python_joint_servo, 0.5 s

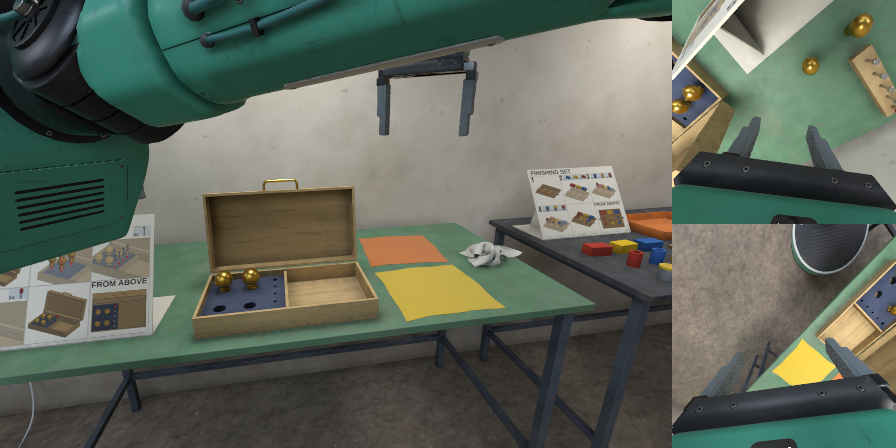R joints 149 83 -128 122 -73 104 -141, 406 -434 477, 0 0 -100, 0 100 0, 110. L joints 98 85 -105 129 83 -80 36, 423 404 296, 9 -2 -100, 14 99 0, 63. Torso joints 782. Base. Camera -116 -583 494, 82 48 -30, 50 -87 -2
right.servo_j([2.603, 1.448, -2.236, 2.136, -1.279, 1.814, -2.457])
right.gripper.move(0.110)
left.servo_j([1.711, 1.489, -1.837, 2.250, 1.446, -1.388, 0.633])
left.gripper.move(0.063)
torso.move(0.782)
base.move(0.000, 0.000, 0.000)

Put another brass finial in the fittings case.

right.servo_j([2.602, 1.446, -2.236, 2.135, -1.279, 1.813, -2.458])
left.servo_j([1.541, 1.601, -1.927, 2.181, 1.305, -1.194, 0.469])
